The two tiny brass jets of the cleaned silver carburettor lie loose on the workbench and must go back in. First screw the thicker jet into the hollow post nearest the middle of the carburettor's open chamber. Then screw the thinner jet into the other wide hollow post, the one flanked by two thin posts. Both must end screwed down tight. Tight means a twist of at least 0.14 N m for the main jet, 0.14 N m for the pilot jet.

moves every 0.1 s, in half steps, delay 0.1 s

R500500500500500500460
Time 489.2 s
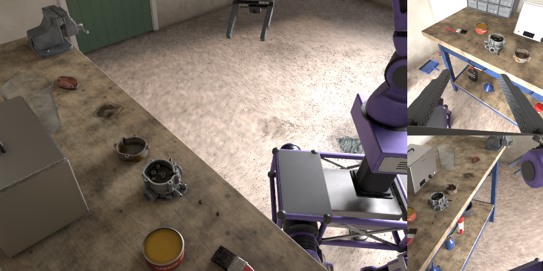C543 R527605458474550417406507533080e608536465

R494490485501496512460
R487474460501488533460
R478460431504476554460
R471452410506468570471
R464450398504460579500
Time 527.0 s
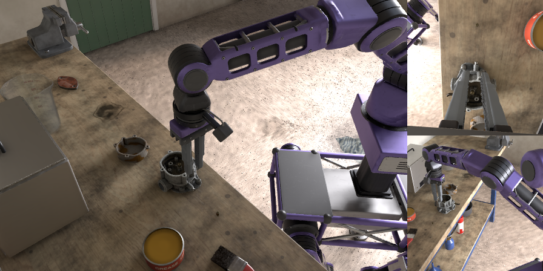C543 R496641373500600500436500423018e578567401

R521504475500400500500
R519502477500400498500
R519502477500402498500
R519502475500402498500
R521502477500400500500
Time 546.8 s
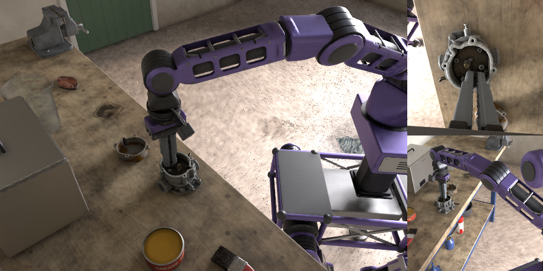C543 R480651387500600500403500477005e565580408

R501504498498608500500
R501504498498608500500
R501504498500608500500
R501504498500608502500
R501502498500608502500
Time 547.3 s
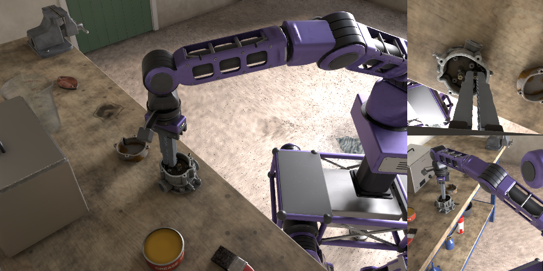C543 R480651387500600500429500570005e566581405

R501502498500602500500e505512485
R501500498500564500500
R501500498500522500500
hold
hold
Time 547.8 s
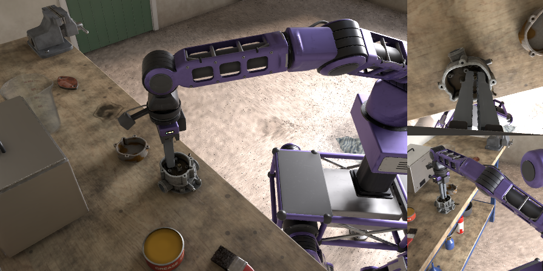C543 R480651387500600500470500595005e566583403

R501500498500500500510
R501500498500500500505
hold
hold
R499500502500496500500
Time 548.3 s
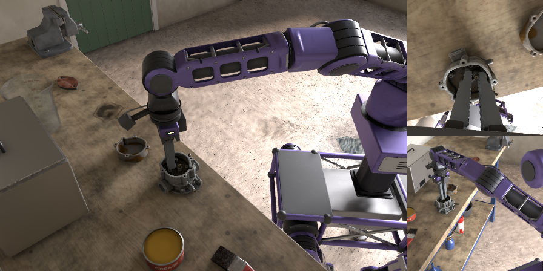C543 R480651387500600500470500595010e566583403

R499500502500476500500
R500500500500452500500
R500498500500426498500
R500498502500404498500
R500500502500394498500
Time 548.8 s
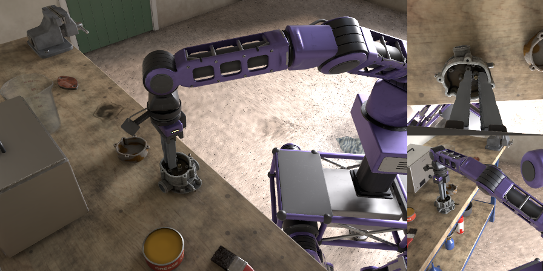C543 R480650387500600500433500574010e566581405

R500500498500390500500
R498500500500392500500
R500500500500392498500
R500500500501392498500
R500502502501392498500
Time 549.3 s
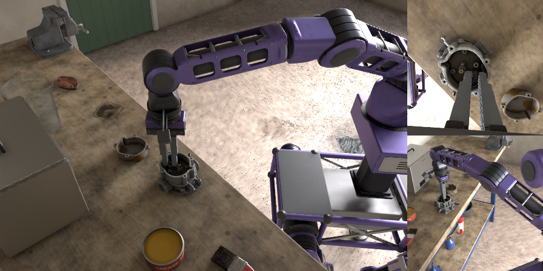C543 R480650387500600500404500473010e565579408

R502500500500392498500
R500500500500392498500
R498500500500392498500
R500500500500392498500
R500500500500390500500e497494507
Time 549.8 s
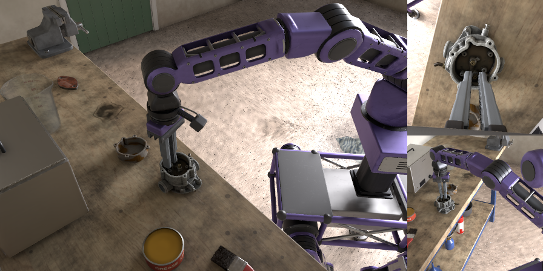C543 R480651387500600500472500404010e564578412

R500498500500390500500
R500500500501392498500
R499500502501392498500
R500502500500392498500
R500500500500392498500
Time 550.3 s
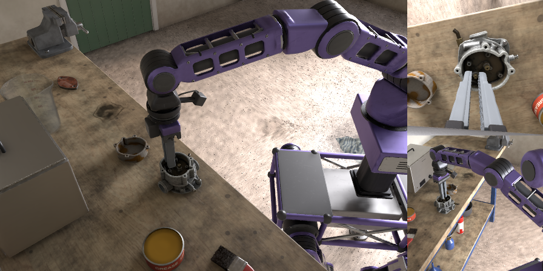C543 R480650387500600500559500419010e563578415

R500500500500392498500
R500500500500392500500
R500500502500390500500
R500500500502390500500
R500502500501392498500
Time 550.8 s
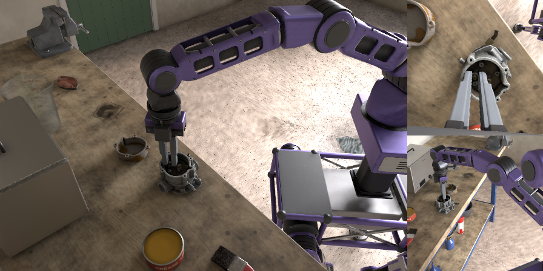C543 R480650387500600500600500508010e562577419

R500500500500392498500
R500500500500392498500
R500500500500392500500
R500502500500392500500
R500500502501392498500
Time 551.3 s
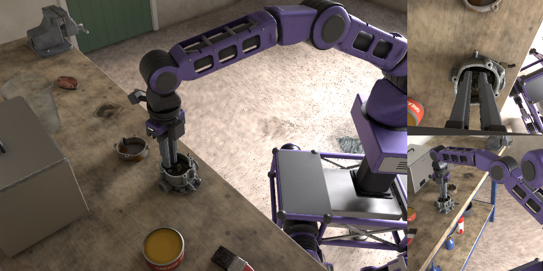C543 R480650387500600500538500593010e560577423

R500500500501392498500
R500500500500400498500
R500500500500436500500
R498500500500476500500
hold
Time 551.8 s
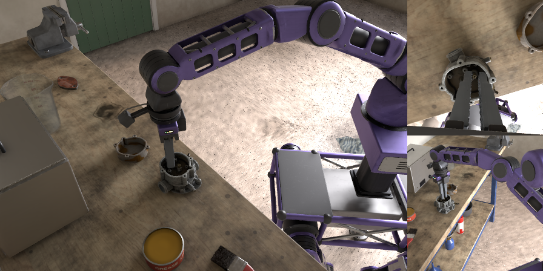C543 R480651387500600500470500595010e559579425

R500500500
R502500500500500500490
hold
hold
hold
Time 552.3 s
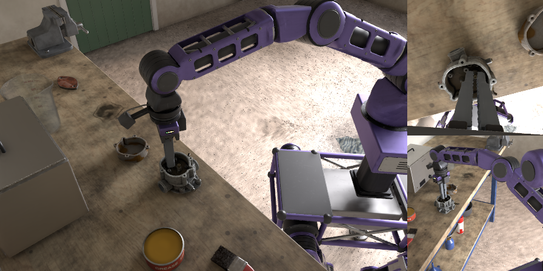C543 R480650387500600500470500595005e559578425

R500500500500504500500
R500500500500524500500
R500502498500548500500
R500502498500576502500e506496482
R500504498500598502500
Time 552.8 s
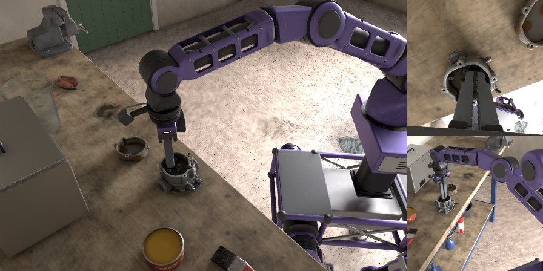C543 R480650387501600500495500600005e560578423

R499504496500608502500
R500504498499610502500
R500504498499610502500
R500504498500610500500
R500504498500612500500
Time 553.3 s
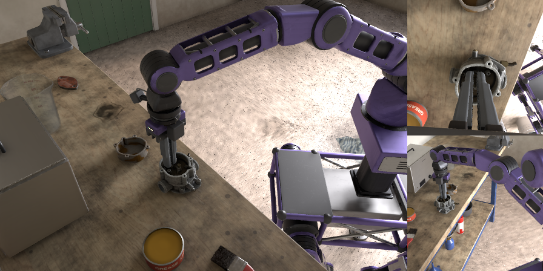C543 R480651387500600500582500558005e561578419

R500504498500610502500
R501504498500610502500
R501504498500612500500
R501504498498610500500
R501504498500610500500
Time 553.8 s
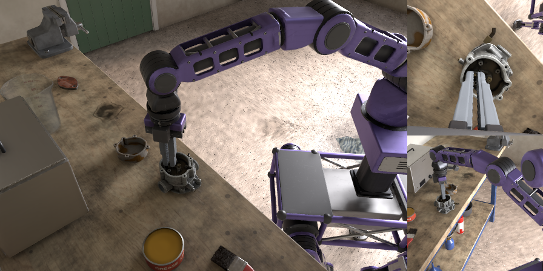C543 R480651387500600500591500459005e562578416

R501504498500610500500
R501504498500610500500
R501504498500610502500
R503504497500610502500
R503506497498610500500e508504480
